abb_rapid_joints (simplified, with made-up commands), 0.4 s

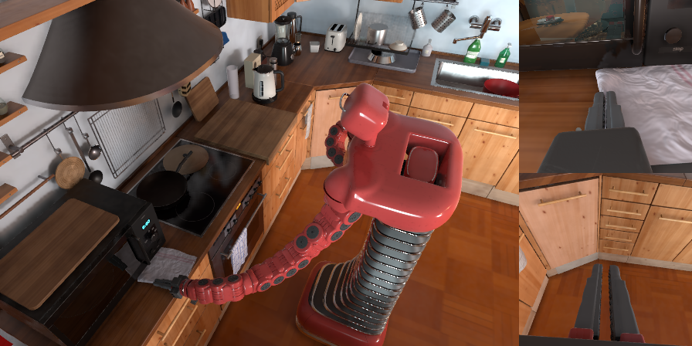R joints 83 15 -30 33 -65 -34 145, 183 -739 1048, 4 -81 -59, -100 -6 0, 8. L joints 52 18 0 11 62 -17 -65, 724 621 916, 96 10 -26, 10 -99 0, 2. Torso joints 608. Camera 12 1071 2206, 32 -64 -69, -91 -42 -3
T_ROB_R: MoveAbsJ [82.6,15.4,-30.1,33.1,-65.0,-33.8,144.9], v10, fine, tool0;
T_ROB_R: g_MoveTo 7.8;
T_ROB_L: MoveAbsJ [51.8,18.4,0.2,11.0,62.5,-17.3,-64.8], v10, fine, tool0;
T_ROB_L: g_MoveTo 2.0;
Set_torso [607.8];

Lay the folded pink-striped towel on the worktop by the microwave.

T_ROB_R: MoveAbsJ [82.5,15.4,-30.1,33.2,-65.0,-33.8,144.8], v10, fine, tool0;
T_ROB_R: g_MoveTo 8.9;
T_ROB_L: MoveAbsJ [52.5,19.2,0.0,9.8,63.3,-17.1,-67.4], v30, fine, tool0;
T_ROB_L: g_MoveTo 0.3;
